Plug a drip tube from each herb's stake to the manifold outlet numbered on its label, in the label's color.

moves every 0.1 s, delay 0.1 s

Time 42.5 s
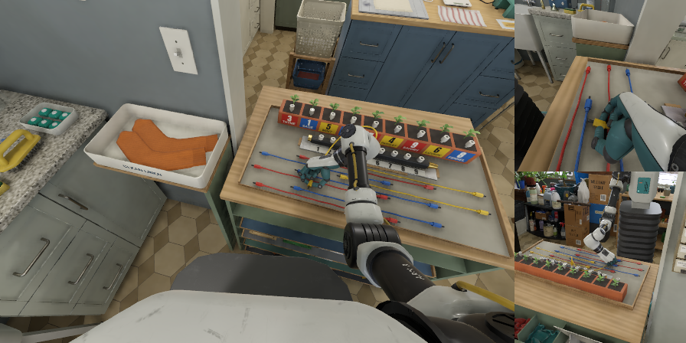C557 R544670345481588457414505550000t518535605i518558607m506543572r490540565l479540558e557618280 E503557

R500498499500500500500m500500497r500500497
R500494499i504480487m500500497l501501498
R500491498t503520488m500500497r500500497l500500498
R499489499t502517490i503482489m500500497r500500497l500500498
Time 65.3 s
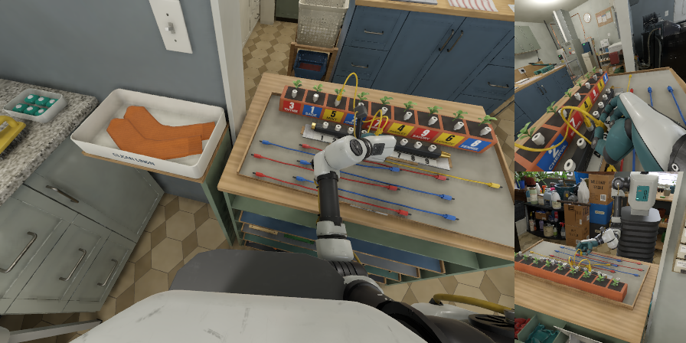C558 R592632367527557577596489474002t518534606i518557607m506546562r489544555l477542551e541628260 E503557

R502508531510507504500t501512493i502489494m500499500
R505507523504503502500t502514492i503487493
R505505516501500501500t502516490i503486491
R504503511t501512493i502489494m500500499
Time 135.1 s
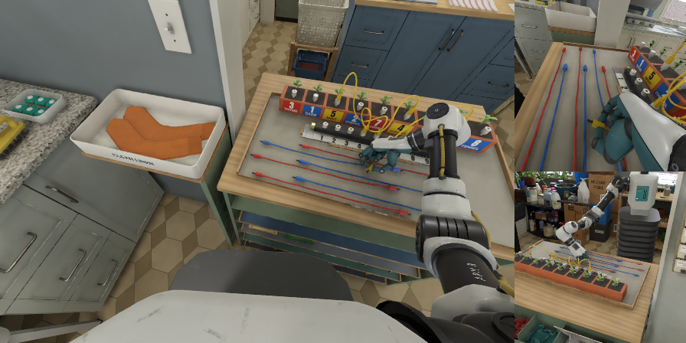C558 R589649347476591466426505567001t518535606i519558608m507544564r490540558l479541552e588605277 E503557

R499494499t501512494i501489494r500501499
Ri502489493r500502499
hold
hold
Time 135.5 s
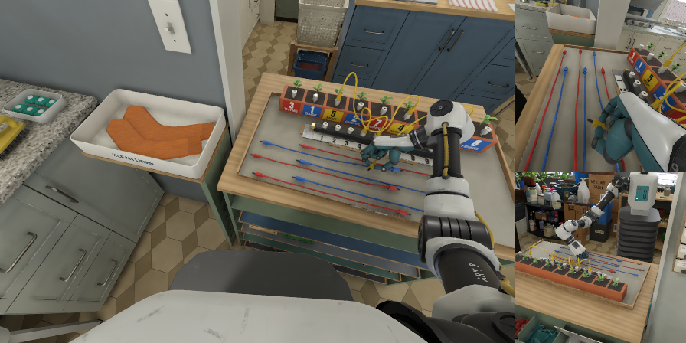C558 R589647347476591466426505567001t518535606i518558608m507545563r490542556l478542551e588605276 E503557

Rt501510495i502490494
Ri501490494
hold
hold
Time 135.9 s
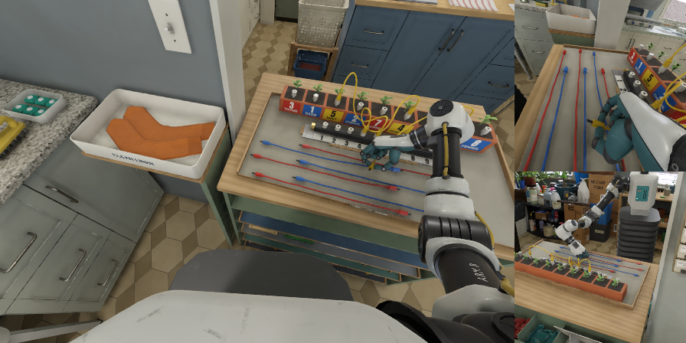C558 R589647347476591466426505567002t518535606i520558608m507545563r490543556l478542551e588605276 E503557

hold
hold
R501486501506497498500
R504475503513494495500
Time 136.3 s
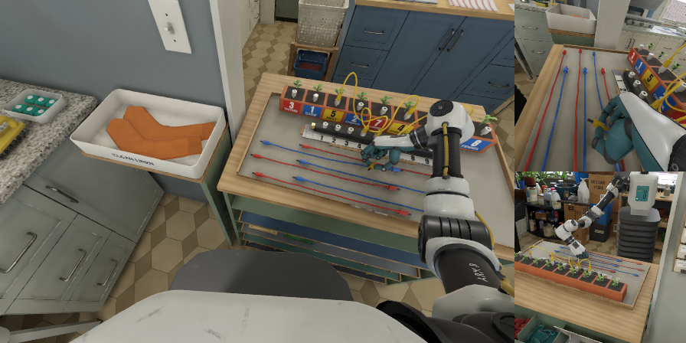C558 R589647347476591466426505567002t518535606i518558608m507545563r490543556l478542551e588605276 E503557

R506474504519492493500
R507480505522490492500
R509483506523490492500t501512493i502488492
R509485507524490492500t501514492i503486491
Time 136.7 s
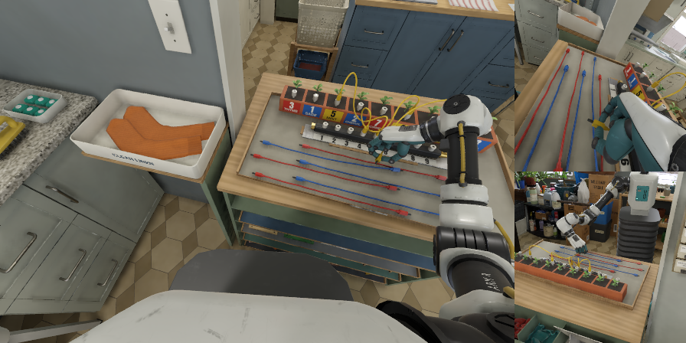C558 R592638350488599489418497558002t518535606i518558608m507545563r490543556l478542551e594604270 E503557

R509487507524490492500t502517491i502484489
R509489507524489492500t502514492i498486491
R510491507524489492500t503516491i502484489
R511492507524490492500t503519489i504482487
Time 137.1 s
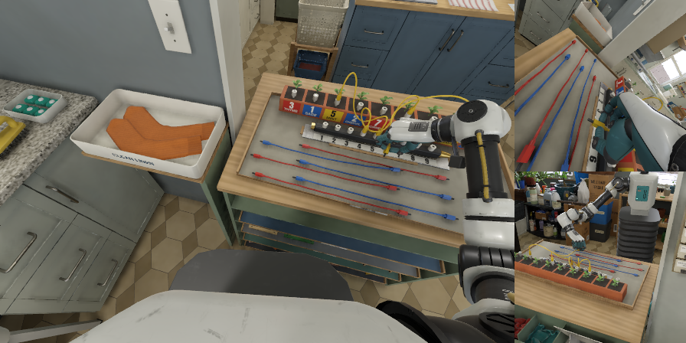C558 R596634354498598519411489544001t517535606i519558608m507545563r490543556l478542551e601602261 E503557

R511494507524490492500t503521487i505480485
R511497508524490492500
R512500509524490491500
R512501509524490491500t502518490i504483488m500500499r500501499l500500499
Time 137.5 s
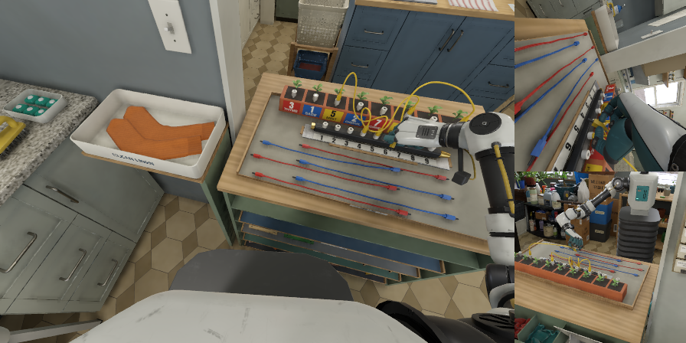C558 R602631360503582557403489522001t518535606i518558608m507545563r490543556l478542551e606599253 E503557

R511502511524489492500t501513493i503486491m500501498l500501499
R511504513524489492500t501509496i502490494
R510505516525490491500m499500500
R508506519523490491500m500499501
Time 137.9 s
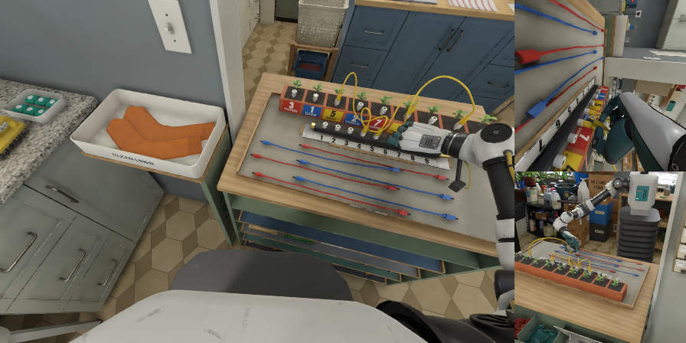C558 R608631366501556583400496504002t518535606i518558608m507546561r490543555l478543550e607598252 E503557

R506507520514493494500
R505506520506497498500
R504504516
R502503512
